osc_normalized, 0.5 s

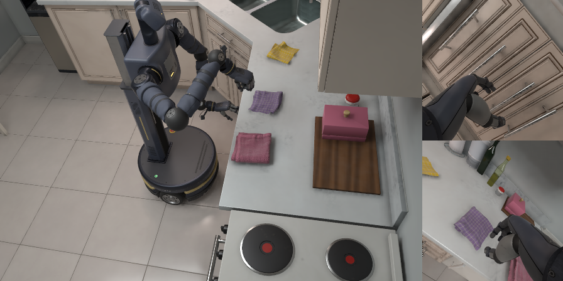R 526 -152 1036, 5 0 -100, 99 12 5, 12, tips 15 28 125, 15 66 126, 7 44 74, -10 40 66, -22 39 60. L 398 127 542, 70 1 -71, -71 -1 -70, 64, tips 16 -4 125, 23 -81 125, 6 -85 125, -10 -40 66, -21 -39 60. Base. Camera 765 -1379 2196, -22 60 -77, 97 21 -11

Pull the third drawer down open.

[0.000, 0.000, 0.000, 0.000, 0.000, 0.000, 0.74, 0.000, 0.000, 0.000, 0.000, 0.000, 0.000, 0.000, 0.000, 0.000, 0.000, 0.000, 0.000, 0.000, 0.000, 0.000, 0.108, -0.047, -0.007, 0.000, 0.000, 0.000, 0.24, -0.002, -0.116, 0.002, 0.000, 0.033, 0.001, 0.000, 0.053, 0.001, 0.000, 0.000, 0.000, 0.000, 0.000, 0.000, 0.000, 0.000, 0.000]
